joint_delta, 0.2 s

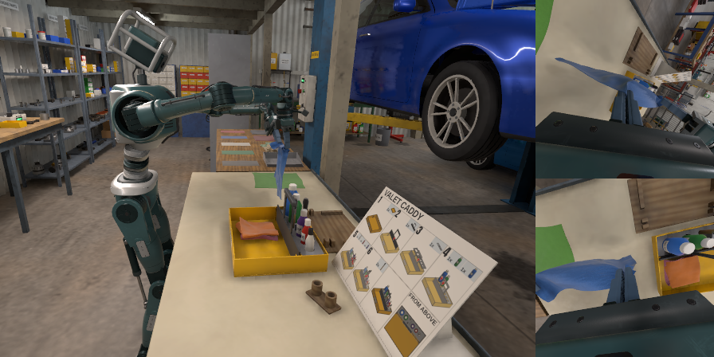R joints 106 14 -108 53 107 -83 37, 623 -125 291, 12 0 -99, 0 -100 0, 3. L joints 83 30 -78 64 -67 62 -138, 627 72 266, 19 -70 -69, 19 -67 72, 2. Torso joints 492. Base. Camera 306 -1448 588, 17 93 -31, 99 -16 4

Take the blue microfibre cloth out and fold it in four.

R489505491515495520507497 L480493499486496486482498 B500500500
